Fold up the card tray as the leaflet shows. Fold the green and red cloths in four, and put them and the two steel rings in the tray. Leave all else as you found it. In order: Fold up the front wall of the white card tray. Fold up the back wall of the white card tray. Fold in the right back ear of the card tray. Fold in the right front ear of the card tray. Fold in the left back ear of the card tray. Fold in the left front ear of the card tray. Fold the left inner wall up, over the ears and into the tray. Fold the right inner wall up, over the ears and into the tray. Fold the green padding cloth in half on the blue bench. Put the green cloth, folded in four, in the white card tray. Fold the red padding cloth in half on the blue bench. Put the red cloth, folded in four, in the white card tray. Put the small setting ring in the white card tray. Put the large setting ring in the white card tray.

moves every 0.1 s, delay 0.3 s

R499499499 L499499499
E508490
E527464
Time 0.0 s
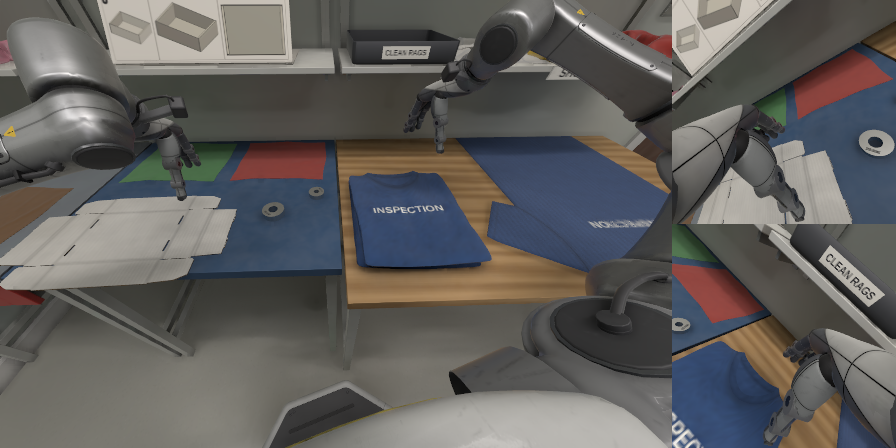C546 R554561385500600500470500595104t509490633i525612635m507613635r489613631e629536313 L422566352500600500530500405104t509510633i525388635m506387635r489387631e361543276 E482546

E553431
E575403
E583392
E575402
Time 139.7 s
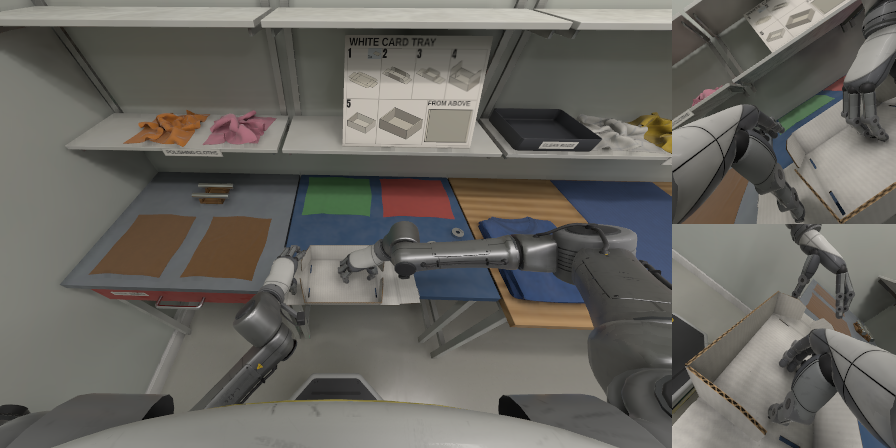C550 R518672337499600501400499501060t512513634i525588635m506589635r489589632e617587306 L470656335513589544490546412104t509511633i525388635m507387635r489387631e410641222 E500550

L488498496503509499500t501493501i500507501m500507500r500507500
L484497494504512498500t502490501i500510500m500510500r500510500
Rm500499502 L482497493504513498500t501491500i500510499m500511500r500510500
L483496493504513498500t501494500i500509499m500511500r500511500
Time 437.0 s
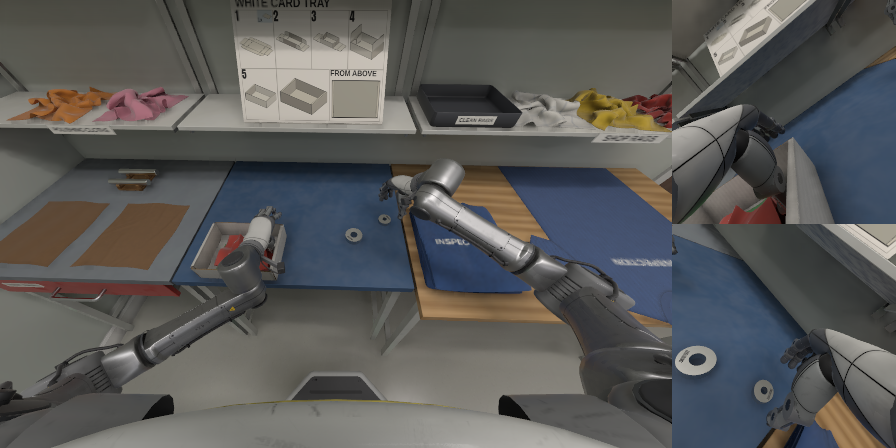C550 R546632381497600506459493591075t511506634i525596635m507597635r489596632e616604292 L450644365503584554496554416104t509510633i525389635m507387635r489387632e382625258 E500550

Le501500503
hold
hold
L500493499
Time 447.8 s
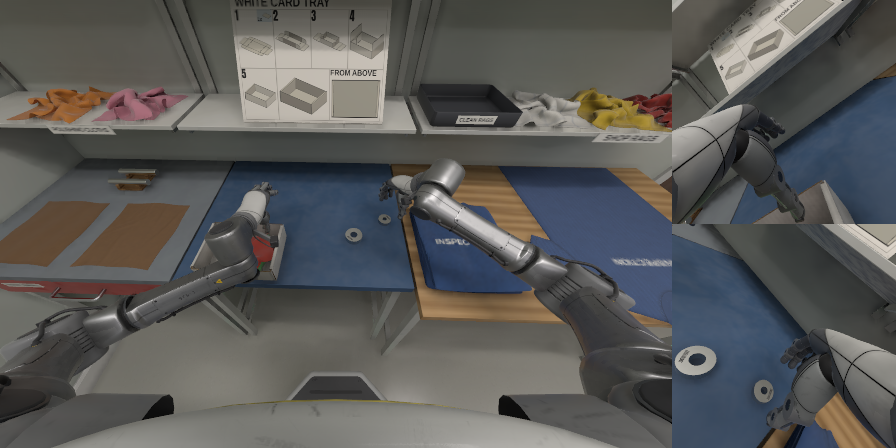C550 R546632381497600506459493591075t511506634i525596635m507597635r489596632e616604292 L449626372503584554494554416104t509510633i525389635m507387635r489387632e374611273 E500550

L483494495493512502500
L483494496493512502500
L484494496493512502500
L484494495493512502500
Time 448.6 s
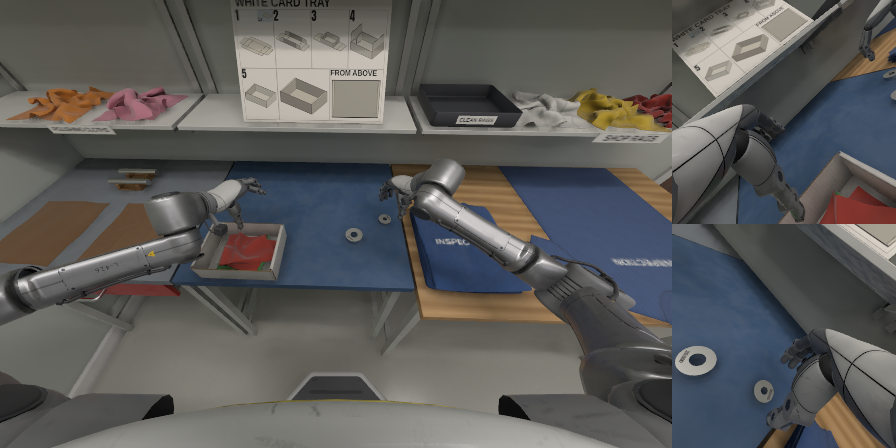C550 R546632381497600506459493591075t511506634i525596635m507597635r489596632e617604292 L436620368513593533461535415104t509510633i525389635m507387635r489387632e353578271 E500550

L485497497494512504500
L486497497495512504500
L486498497495511505500
L486498497495511505500
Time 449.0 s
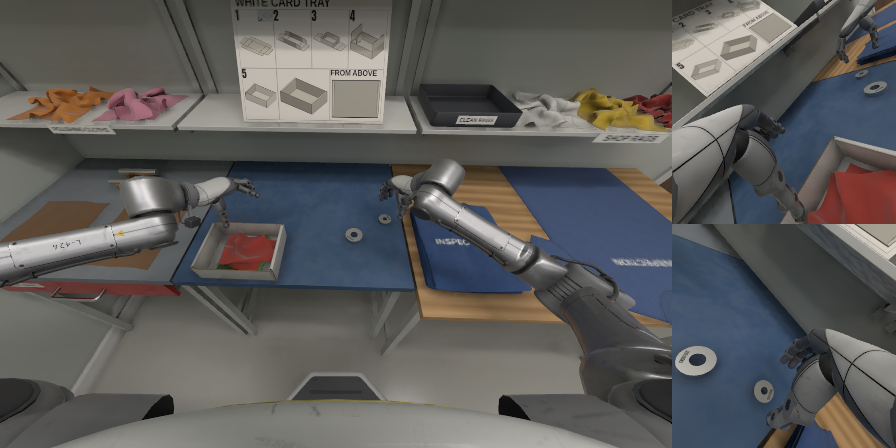C550 R546632381498600506459493591075t511506634i525596635m507597635r489596632e617604292 L430619366514596524448527419104t509510633i525389635m507387635r489387632e350559271 E500550

L486498497495512505500
L486498497495512505500e507477513
L487499496494511506500e506485512
L488499496494511506500e505491510
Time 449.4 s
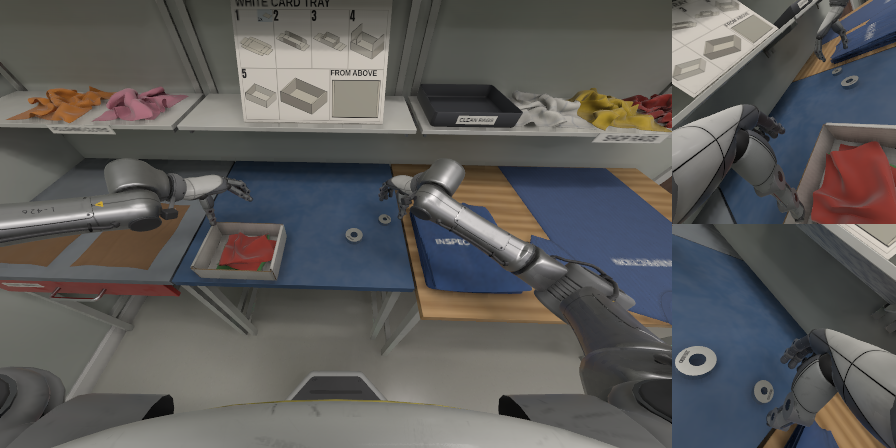C550 R546632381498600506459493591075t511506634i525596635m507597635r489596632e617604292 L423619365511598514433518428104t509510633i525389635m507387635r489387632e350544274 E500550

L488499496495512505500
L488498497495512505500
L493498497496508503500
hold
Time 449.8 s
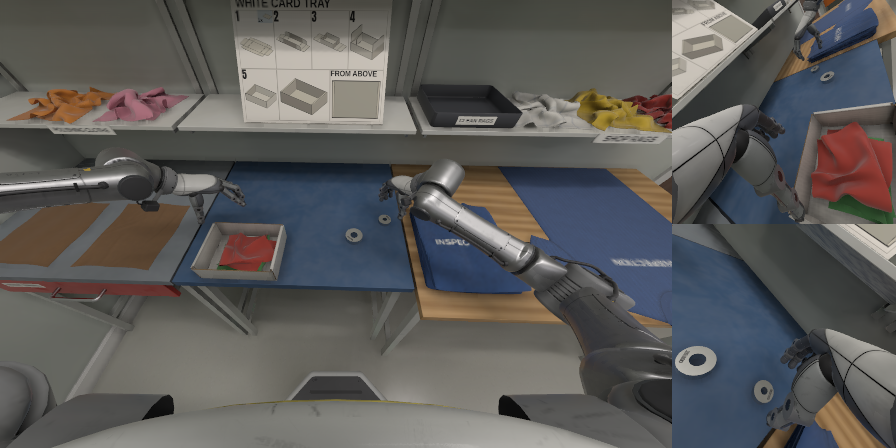C550 R546632380498600506459493591075t511506634i525596635m507597635r489596632e617604292 L416619364504600505419506441104t509510633i525389635m507387635r489387632e352536277 E500550

hold
hold
L505500498499503503500t500497501i500502500m500504500r500503500
L509501497499507505500t501493501i500505500m500507500r500507500
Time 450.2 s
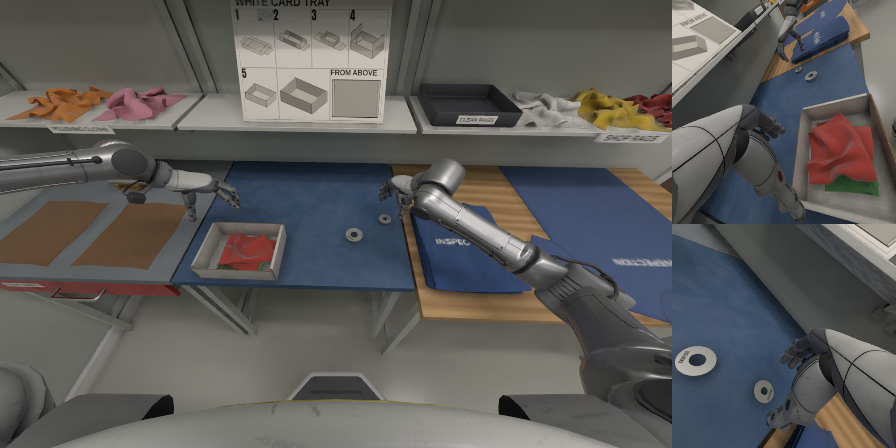C550 R546632380498600506459493591075t511506634i525597635m507597635r489596632e617604291 L412618363501600500413501451104t509510633i525389635m507387635r489387632e353536279 E500550

L511502497499509506500t502490501i500508500m500510500r500510500
L510502496498508505500t502490500i500505499m500511500r500511500
L510502496498508505500t501491500m500505500r500509500
L510501496498509506500t500497500i500504499m500505500r500504500
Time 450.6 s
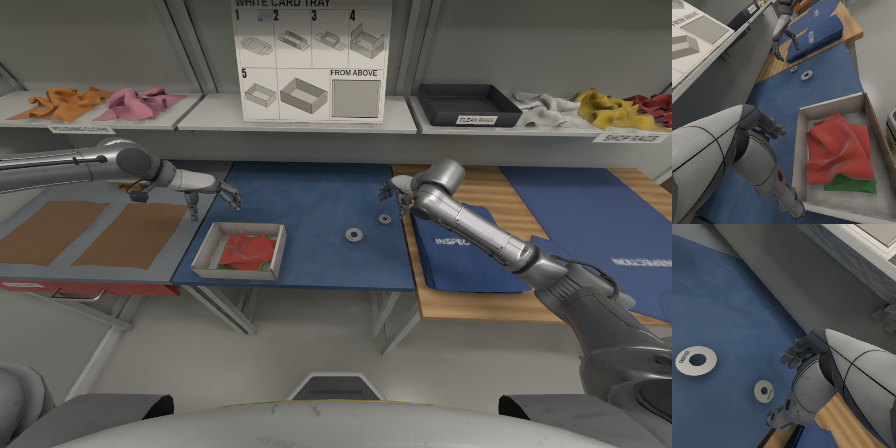C550 R546632380498600506459493591075t511506634i525596635m507597635r489596632e617604292 L414619362497600499411497455099t509507634i524394637m507391635r489390632e354536281 E500550

L510501496499509506500t501497500i500502499m500504500r500503500
L511502496499508505500i500503500r500501500
L511502496498508505500t500497500i501500500m500501500
L510501496498509505500t500489500i500506501m500503500
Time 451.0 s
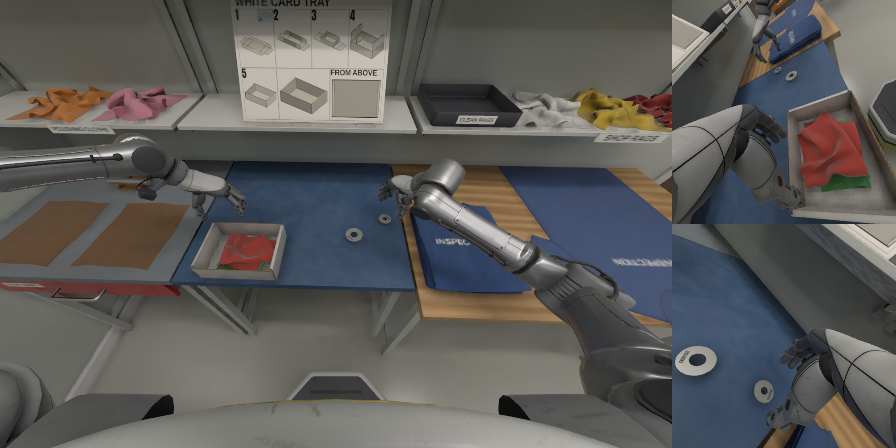C550 R546632380498600506459493591075t511506634i525597635m507597635r489596632e617604292 L417620361490599498407490465081t511497634i524400636m507400635r489401632e356537286 E500550

L510501496498509505500t500499500i501500500m500501500
L510502496499508506500t500494500i500504500m500503500
L511504496499508506500t499506499i500498499m500499500
L511506496499509505500
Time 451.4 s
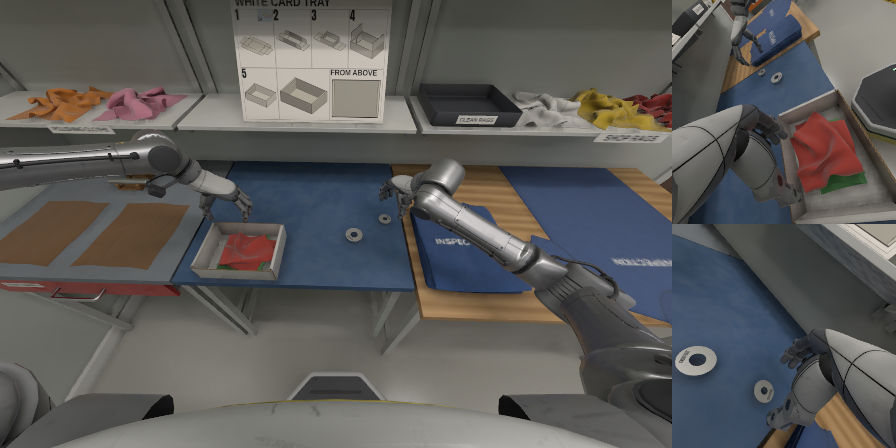C550 R546632380498600506459493591075t511506634i525596635m507597635r489596632e617604292 L421621359481598497404480480073t512492634i525404636m507404635r489403632e359538291 E500550

L512510497499509505500t499505500m500498500
L513514498499508505500e514506520
L512517499500508504500
L510519499500507503500
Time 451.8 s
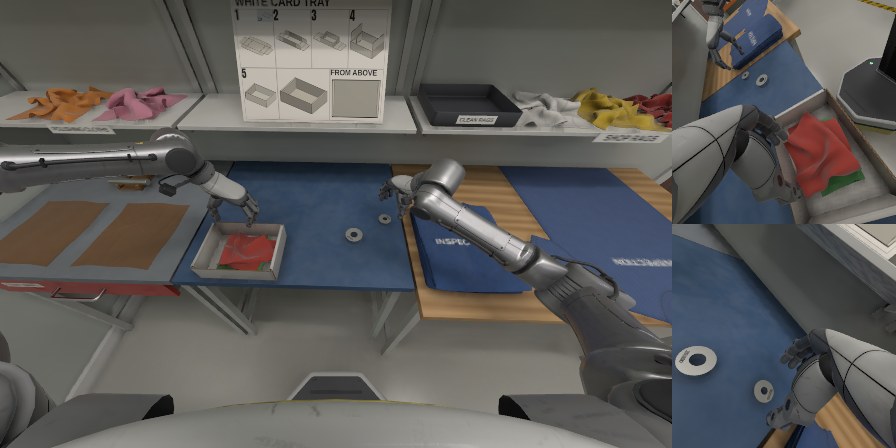C550 R546632380498600506459493591075t511506634i525596635m507597635r489596632e617604292 L425623358472596499404472492072t512493634i525405635m507404635r489403632e362539296 E500550

L506522498500504502500
L503524498
L502526499
L502524499
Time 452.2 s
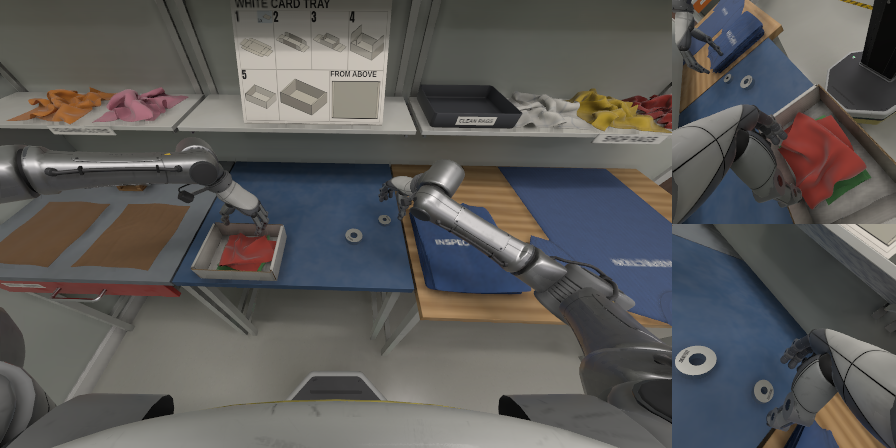C550 R546633380498600506459494591075t511506634i525597635m507597635r489596632e617604291 L430631358467594501406467504075t511495634i525404635m507404635r489403632e366543303 E500550

L501515499
hold
hold
hold
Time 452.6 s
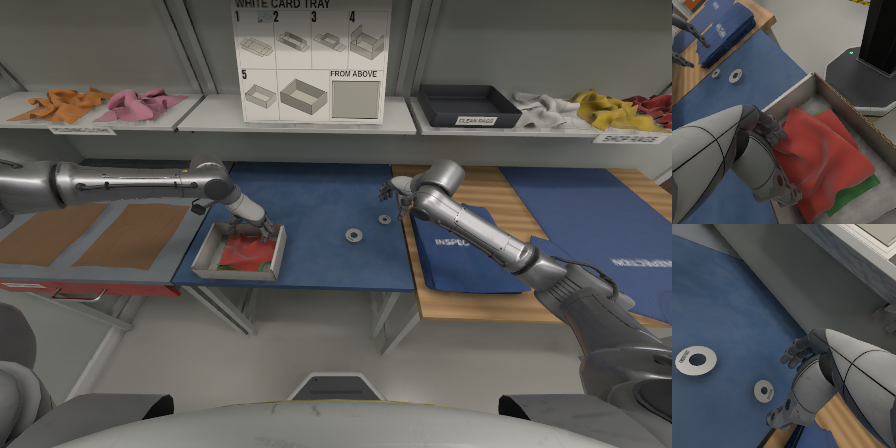C550 R546633380498600506459493591075t511506634i525597635m507597635r489596632e617604291 L431642358466594501406466505075t511495634i525404635m507404635r489403632e369550305 E500550

hold
L500499496
L500499492
L500499489
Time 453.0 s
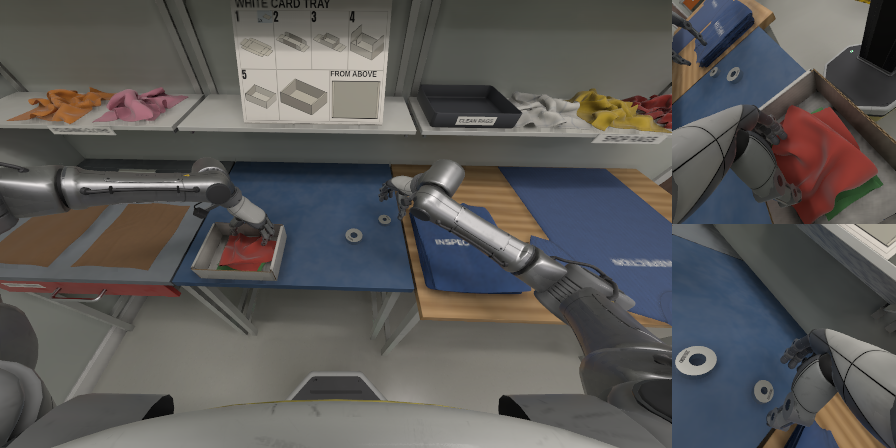C550 R546633380497600506459493591075t511506634i525596635m507597635r489596632e617604291 L431643358466594502406466505075t511495634i525404635m507404635r489403632e368551305 E500550

L500499489
L500499490
L500499490
L500500489
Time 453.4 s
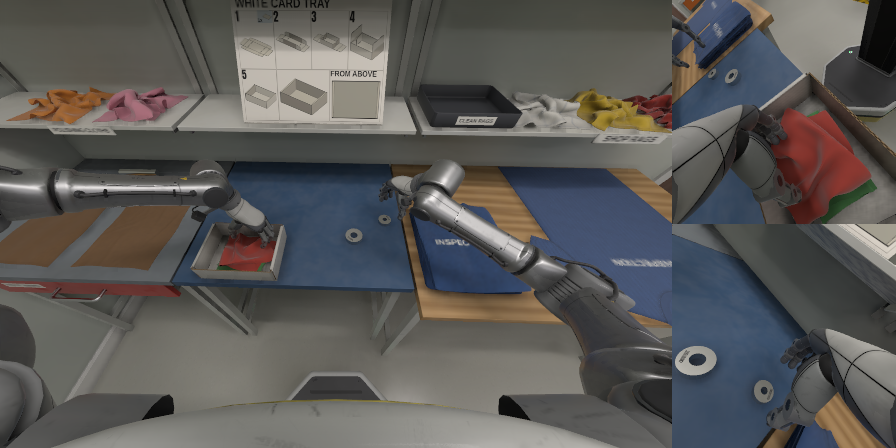C550 R546633380497600506459493591075t511506634i525597635m507597635r489596632e617604291 L431643355466594502406466505075t511495634i525404635m507404635r489403632e367550303 E500550

L499500490
L499499490
L500499490e498496498
L500499490
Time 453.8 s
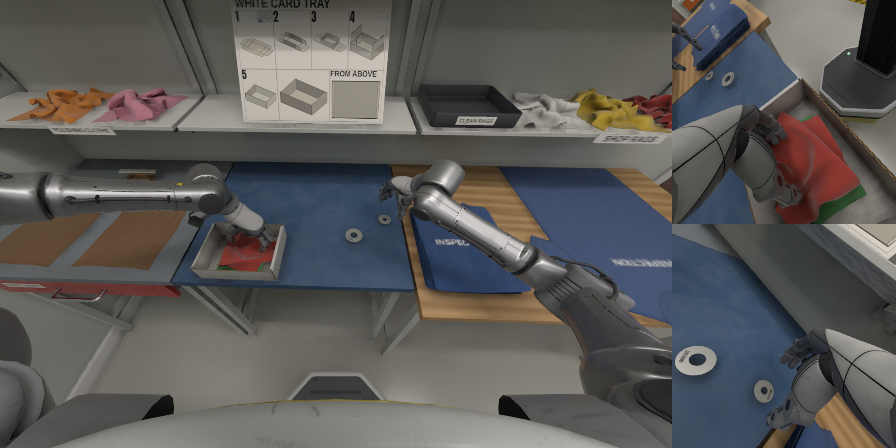C550 R546633380497600506459493591075t511506634i525596635m507597635r489596632e617604291 L431643351466594502406466505075t511495634i525404635m507404635r489403632e366550301 E500550

L500499490
L500499490
L500499490
hold
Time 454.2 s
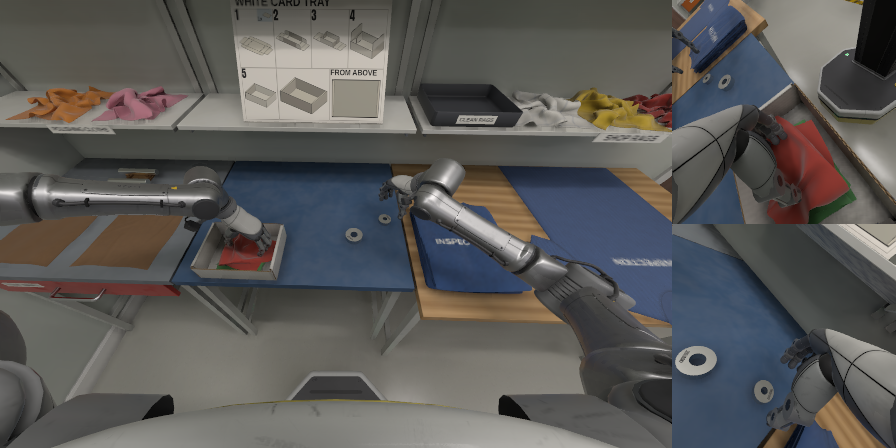C550 R546632380497600506459493591075t511506634i525597635m507597635r489596632e617604291 L430643347466594502406466505075t511495634i525404635m507404635r489403632e364548300 E500550

hold
hold
hold
L501502497
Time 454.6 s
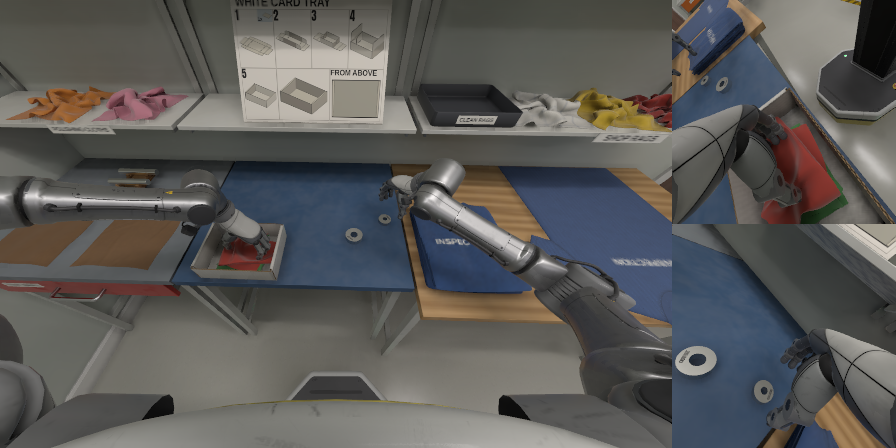C550 R546632380497600506459493591075t511506634i525597635m507597635r489596632e617604292 L430643344466594502406466505075t511495634i525404635m507404635r489403632e363548298 E500550

L500504496
L500503494
L500501493
L500499493
L499499492
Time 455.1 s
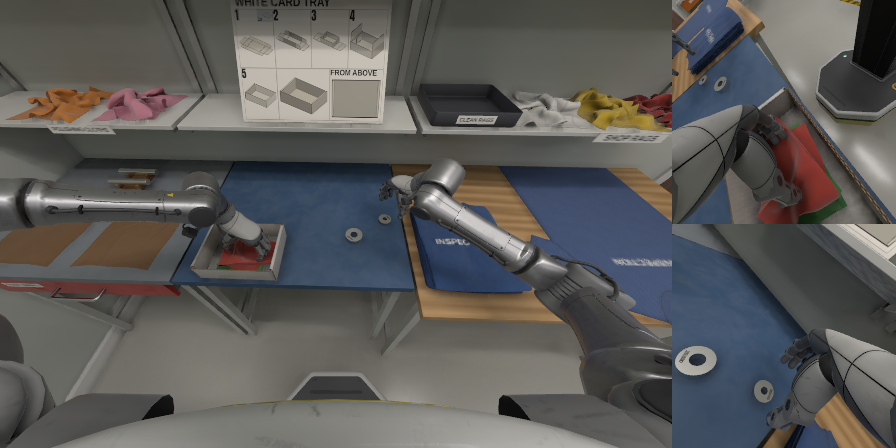C550 R546632380497600506459493591075t511506634i525597635m507597635r489596632e617604291 L430644344466594502406466505075t511495634i525404635m507404635r489403632e363548298 E500550

L499499492
L500499492
L500499492
L500500492
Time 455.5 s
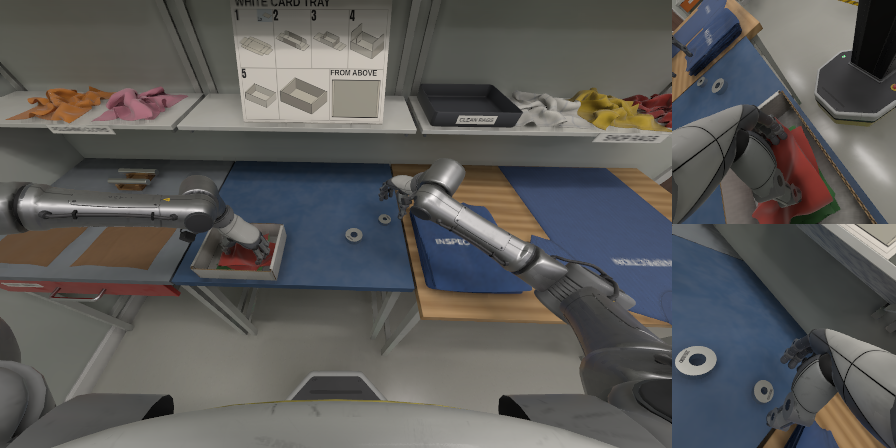C550 R546632380497600506459493591075t511506634i525596635m507597635r489596632e617604291 L430644341466594502406466505075t511495634i525404635m507404635r489403632e362548296 E500550

L500500492
L499499493
L500499495
hold
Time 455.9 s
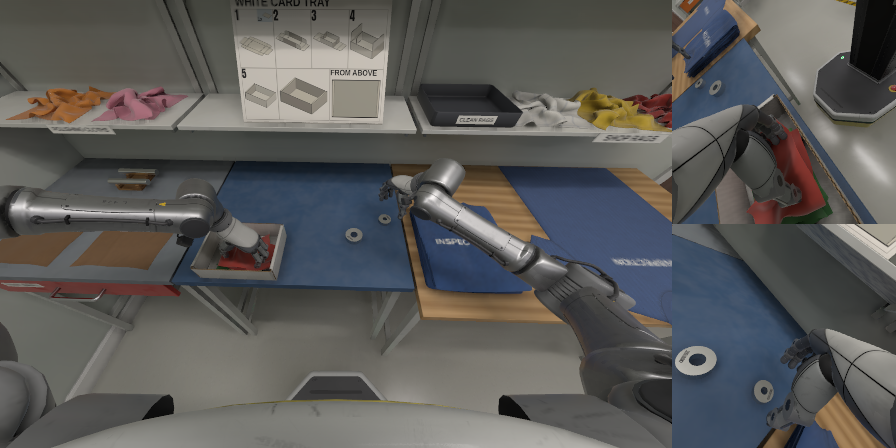C550 R546632380497600506459493591075t511506634i525596635m507597635r489596632e617604292 L430644338466594502406466505075t511495634i525404635m507404635r489403632e361548295 E500550

hold
L500499499
hold
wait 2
L500494500
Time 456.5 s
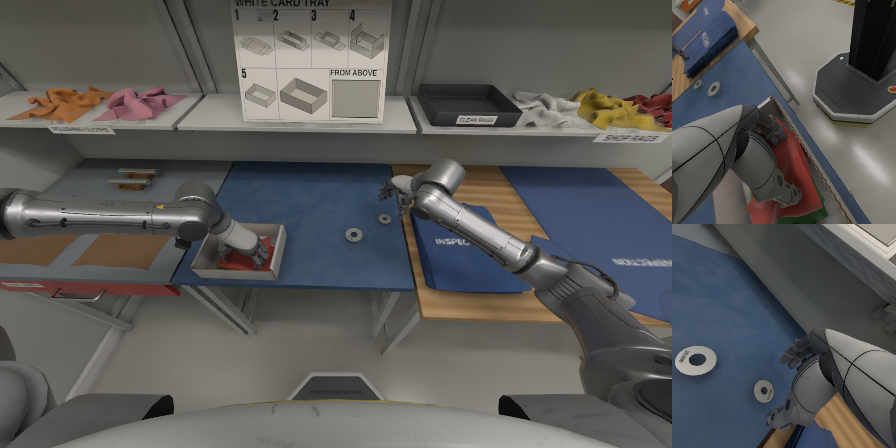C550 R546632380497600506459493591075t511506634i525596635m507597635r489596632e617604292 L429644336466594502406466505075t511495634i525404635m507404635r489403632e360548294 E500550

L500489500
L501486500
L501485500
L499477502
L497470504500499500500
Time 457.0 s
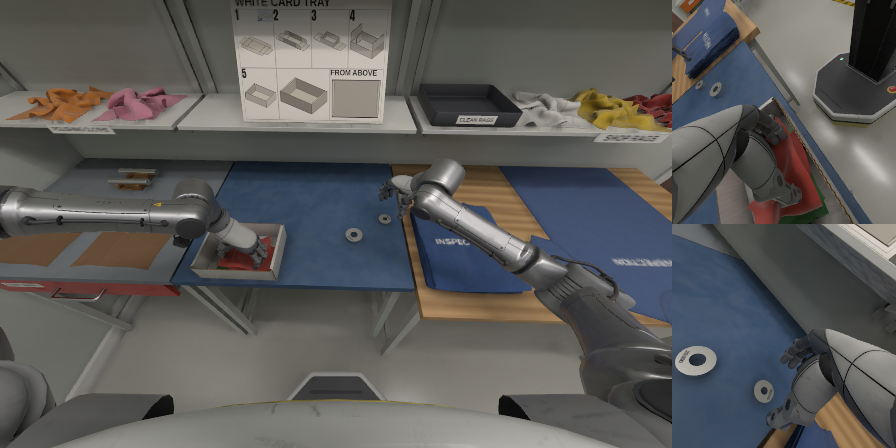C550 R546632380497600506459493591075t511506634i525596635m507597635r489596632e617604291 L429642336466594502406466505075t511495634i525404635m507404635r489403632e360547293 E500550

L495471507501497498500
L492477511501494497500
L489485514501491495500
L488490516501489494500
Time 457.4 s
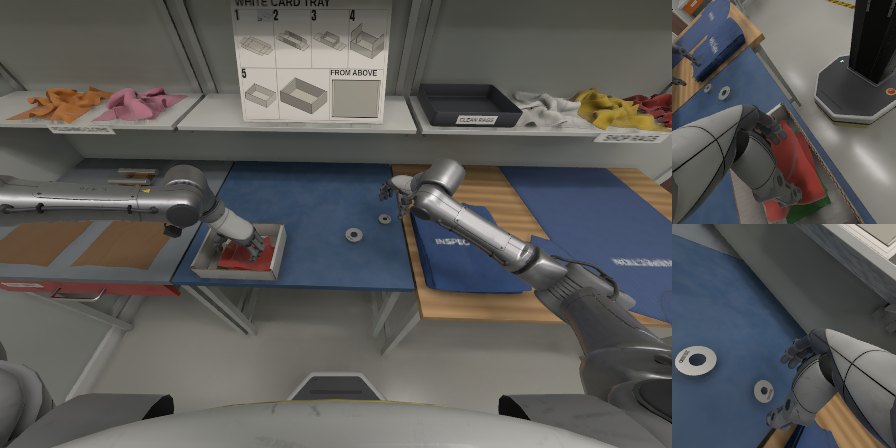C550 R546632380497600506459493591075t511506634i525596635m507597635r489596632e617604291 L429633338466594502406466504075t511495634i525404635m507404635r489403632e359542292 E500550

L488492517502489493500
L488492516502489493500e497494493
L487493515502489493500
L488493516502489493500
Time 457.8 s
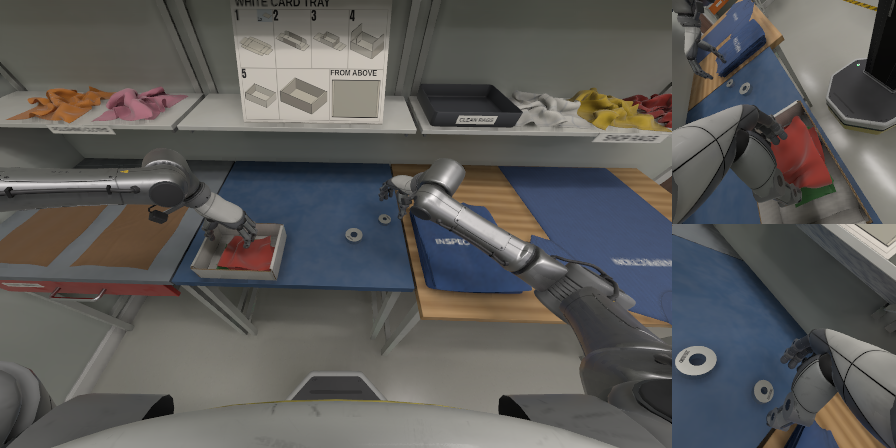C550 R546632380497600506459493591075t511506634i525596635m507597635r489596632e617604292 L425626344473596500404473492075t511495634i525404635m507404635r489403632e357538287 E500550

L488493516502488493500
L488492516502488493500
L488492516502489494500
L488492516502489494500
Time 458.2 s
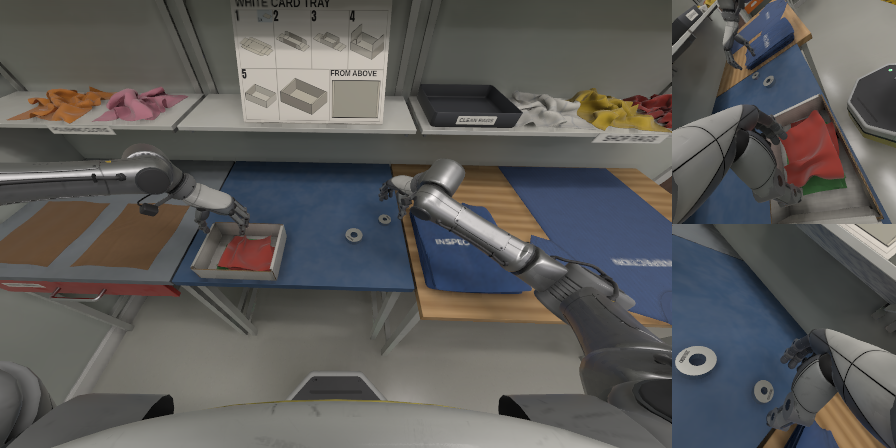C550 R546632380497600506459493591075t511506634i525597635m507597635r489596632e617604292 L420623351483599498404484476075t511495634i525404635m507404635r489403632e355536284 E500550

L488492516502489493500
L489493514502490493500
L493496508501493496500
hold
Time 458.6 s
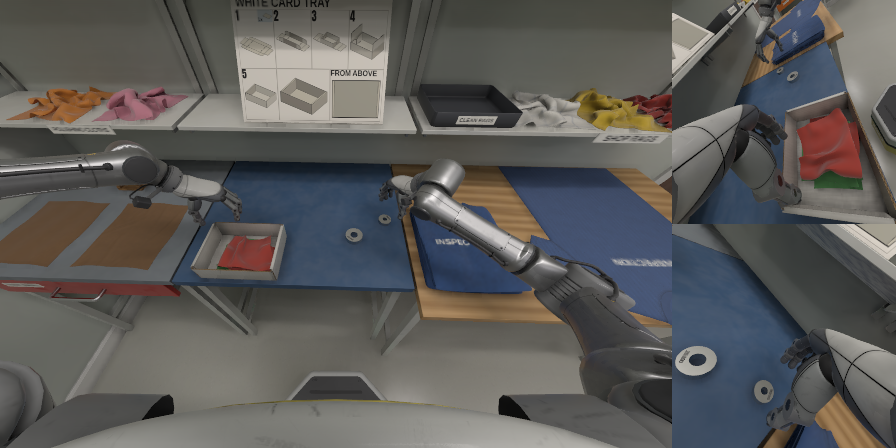C550 R546632380497600506459493591075t511506634i525596635m507597635r489596632e617604291 L416621357492600499408492462075t511495634i525404635m507404635r489403632e354536281 E500550

hold
hold
hold
L501500496500504504500t500502500i500498500m500498500r500498500
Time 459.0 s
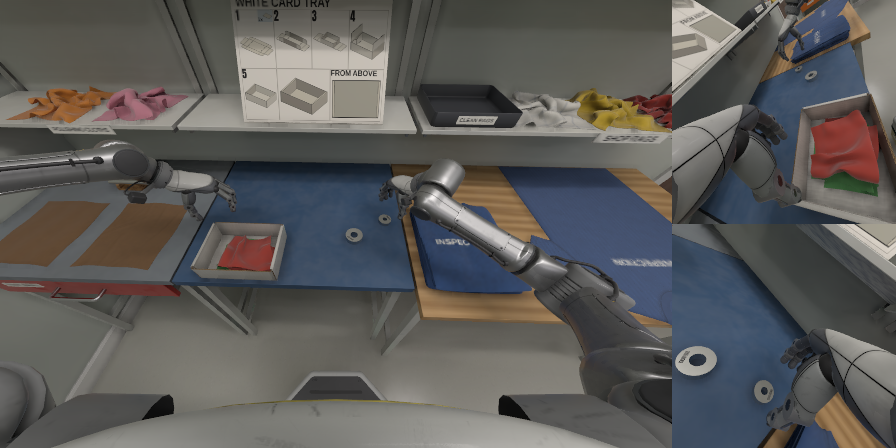C550 R546632380498600506459493591075t511506634i525596635m507597635r489596632e617604291 L412619363500600500413500450075t511495634i525404635m507404635r489403632e353536279 E500550

L501501494499507507500t499506500i500494500m500494500r500495500
L502501493498508508500t499508499i500492500m500492500r500492500
L502501492497509508500
L502501492497509508500
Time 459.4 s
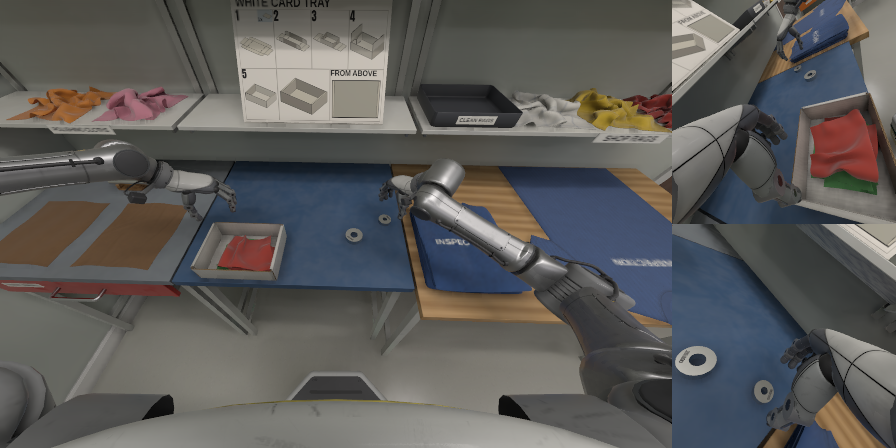C550 R546632380498600506459493591075t511506634i525596635m507597635r489596632e617604291 L412619362500600500413499451075t511495634i525404635m507404635r489403632e353536280 E500550

L501501493498508508500t500501500
L502502492498508508500
L502502492498509509500
L501501492497509509500
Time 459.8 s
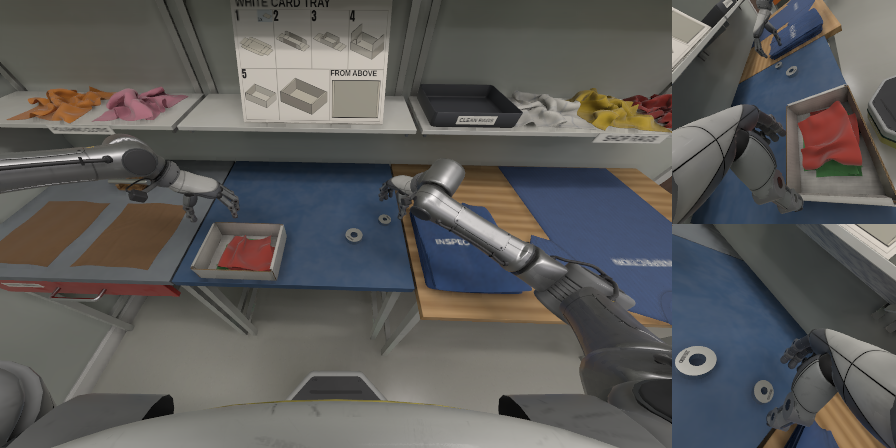C550 R546632380498600506459493591075t511506634i525596635m507597635r489596632e617604291 L412620359486599497408486464090t510502633i525396635m507396635r489395632e354536282 E500550

L501501492497508508500
L502502492498508508500
L502502492498508508500
L501501492498508508500e508498513
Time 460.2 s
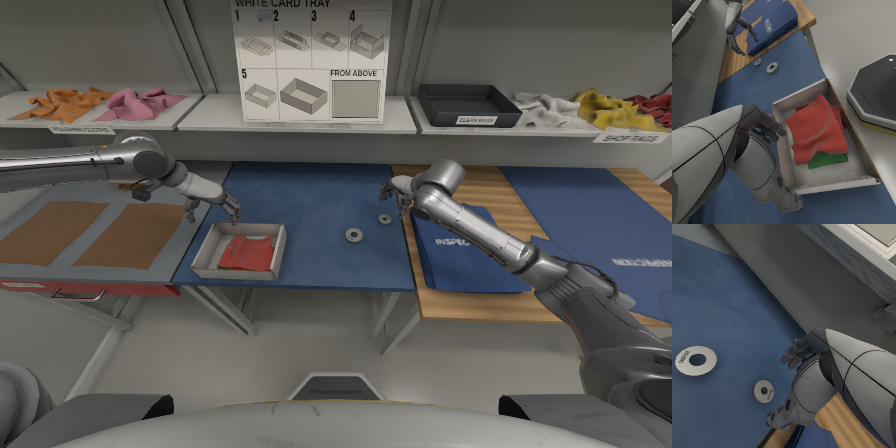C550 R546632380498600506459493591075t511506634i525597635m507597635r489596632e617604291 L412621356474596497406473477091t510503634i525396635m507395635r489395632e356536286 E500550

L501502492498508508500
L502504491498508508500
L502507488498508509500
L502512486499508509500
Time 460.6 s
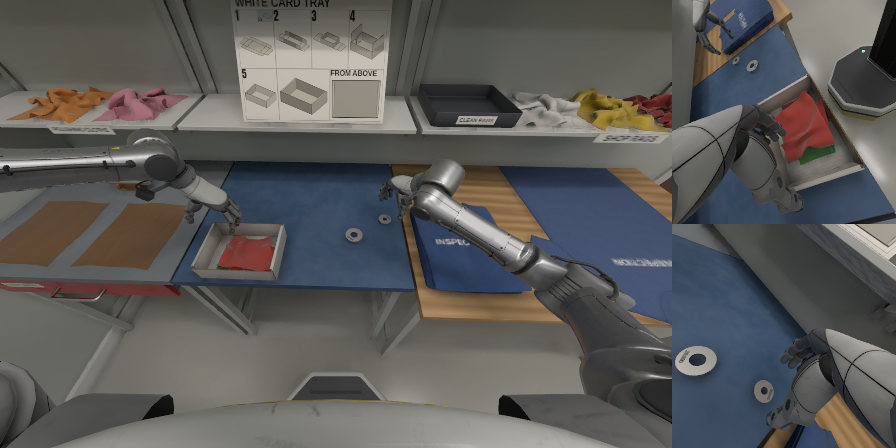C550 R546632380498600506459493591075t511506634i525596635m507597635r489596632e617604291 L412622354464593497408464487091t510503634i525396635m507395635r489395632e358535289 E500550

L502517486500507508500
L502523490500504505500
L501528494
L501530497
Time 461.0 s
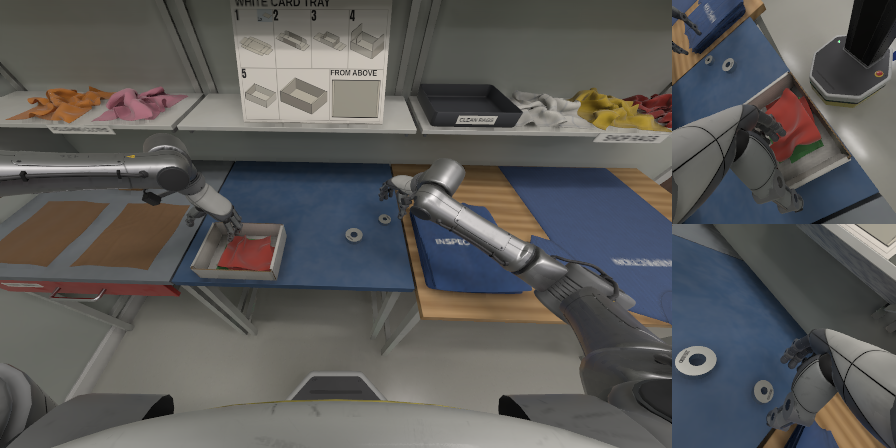C550 R546632380497600506459493591075t511506634i525597635m507597635r489596632e617604291 L411625349451587501413451501091t510503634i525396635m507395635r489395632e360536292 E500550

L500528498
L500518498
hold
hold
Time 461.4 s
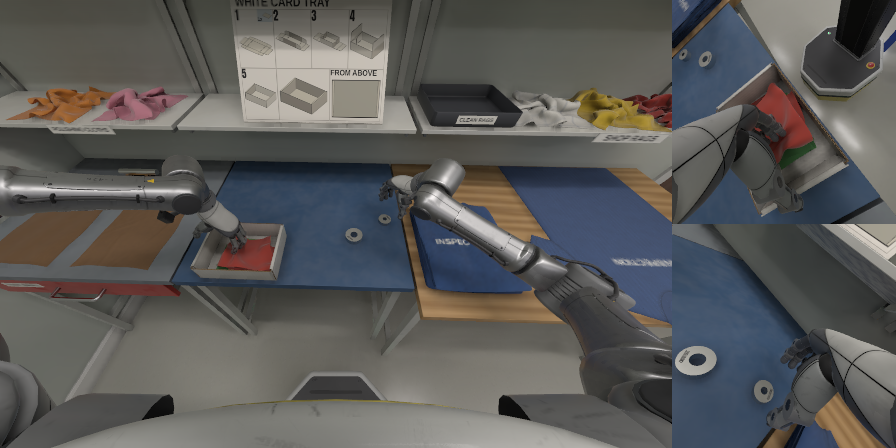C550 R546632380498600506459493591075t511506634i525596635m507597635r489596632e617604291 L412636347447585502416447504091t510503634i525396635m507395635r489395632e361542295 E500550

hold
hold
hold
L497499499
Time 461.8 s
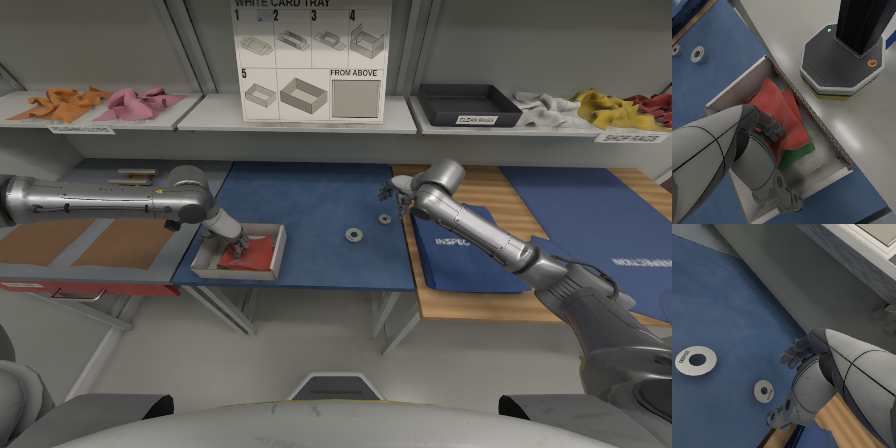C550 R546632380497600506459493591075t511506634i525596635m507597635r489596632e617604291 L412641346447585502415447504091t510503634i525396635m507395635r489395632e361545295 E500550

L494499499
L492499499
L492499500
L492500500
L492500499
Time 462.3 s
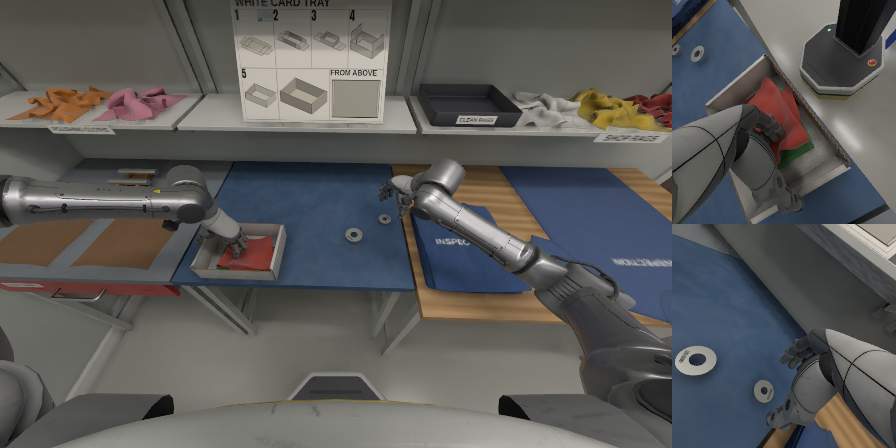C550 R546632380497600506459493591075t511506634i525596635m507597635r489596632e617604291 L410641346447585502415447504091t510503634i525396635m507395635r489395632e360545294 E500550

L492499499
L493499499
L496499499
hold
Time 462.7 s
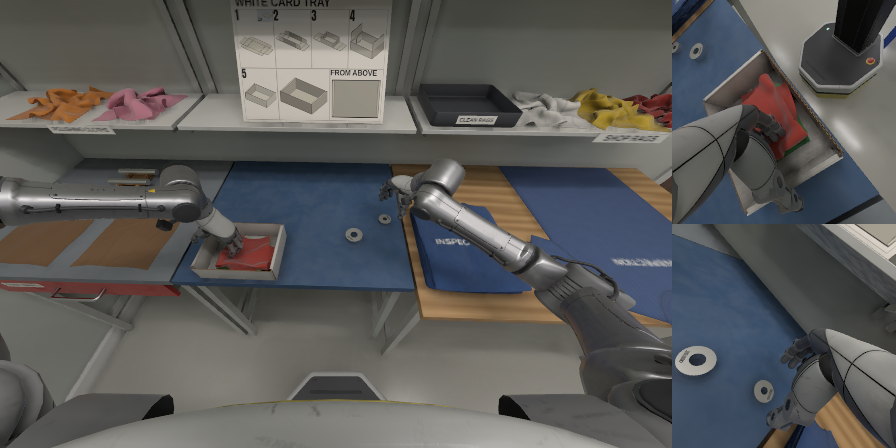C550 R546632380497600506459493591075t511506634i525597635m507597635r489596632e617604291 L407641347447585503415447504091t510503634i525395635m507395635r489395632e359544293 E500550

hold
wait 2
L497500499
L494500499
L493499500
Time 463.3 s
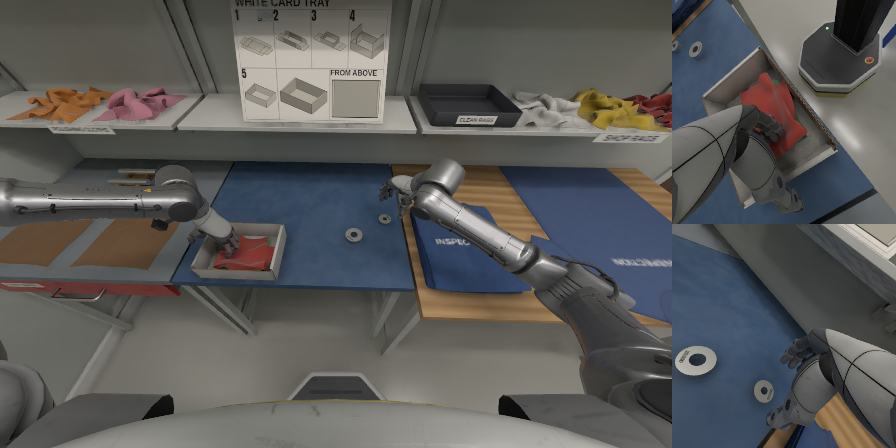C550 R546632380497600506459493591075t511506634i525596635m507597635r489596632e617604291 L405641347447585502415447504091t510503634i525395635m507395635r489395632e359544292 E500550

L494499500
L494500499
L494500499
L496499499
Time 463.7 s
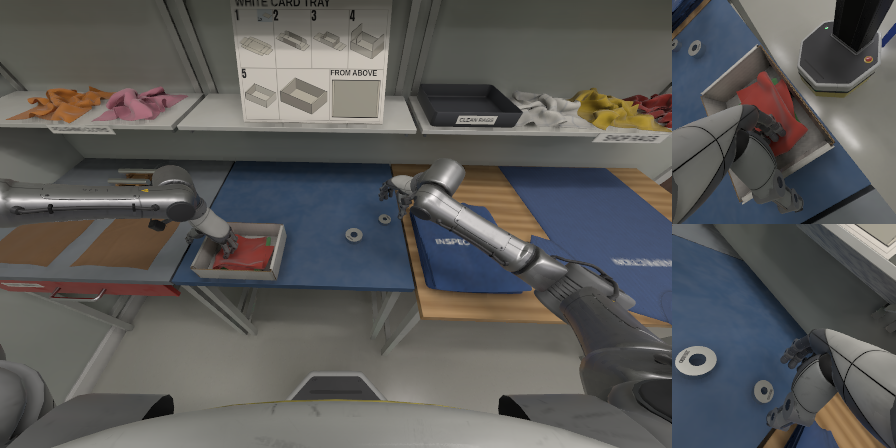C550 R546632380497600506459493591075t511506634i525596635m507597635r489596632e617604292 L403641347447585502415447504091t510503634i525395635m507395635r489395632e358544291 E500550

hold
hold
hold
hold
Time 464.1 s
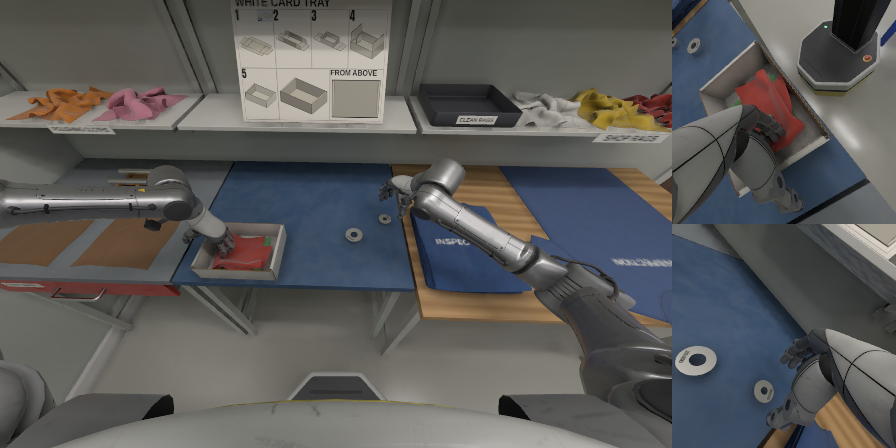C550 R546632380497600506459493591075t511506634i525596635m507597635r489596632e617604292 L400642347447585502415447504091t510503634i525395635m507395635r489395632e358543290 E500550

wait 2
L500494499
L500488499
L501486499e501492501
L501485499e502490502
L501475501
L502466503500500499500
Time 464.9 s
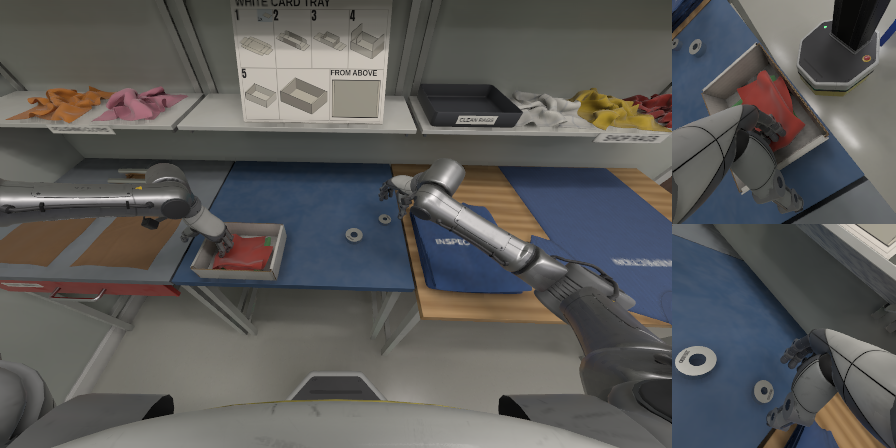C550 R546632380498600506459493591075t511506634i525597635m507597635r489596632e617604291 L400639347447585503415447504091t510503634i525395635m507395635r489395632e357542289 E500550

L503469506501497496500
L503479508501493493500
L502487509502491491500
L502491510502490490500
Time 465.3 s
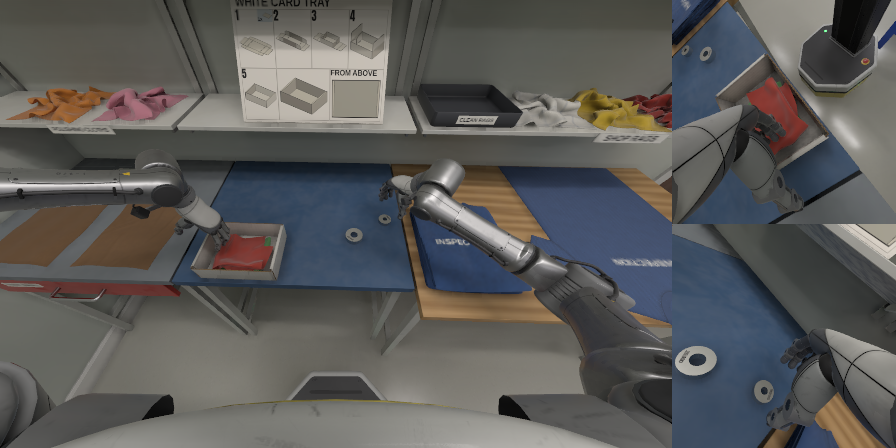C550 R546632380498600506459493591075t511506634i525597635m507597635r489596632e617604291 L400630348447585503415447504091t510503634i525395635m507395635r489395632e357536288 E500550

L502493509502490489500
L502493509503490489500
L503493509503490489500
L503493509503489489500
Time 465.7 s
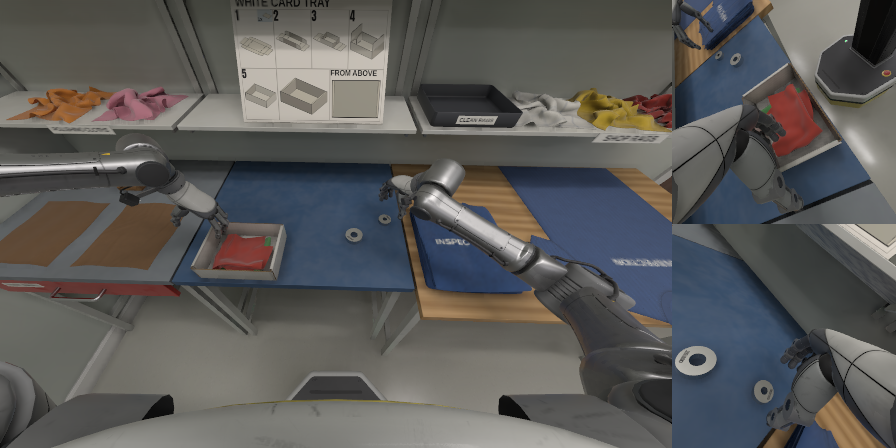C550 R546632380498600506459493591075t511506634i525597635m507597635r489596632e617604291 L402623352458591499409458492091t510503634i525395635m507395635r489395632e356534285 E500550

L502493509503490489500
L502493509503490489500
L502493509503490489500
L502494509502490490500
